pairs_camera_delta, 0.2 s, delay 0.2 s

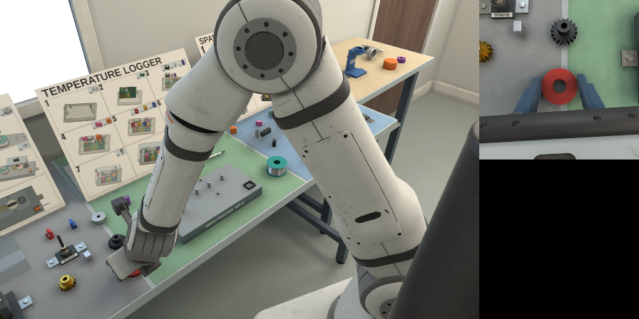R -227 218 758, -39 45 81, 68 -45 58, 50. Camera 644, -1 -80 -60

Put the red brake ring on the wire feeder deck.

position x=+0 y=-9 z=-7 grip=-11
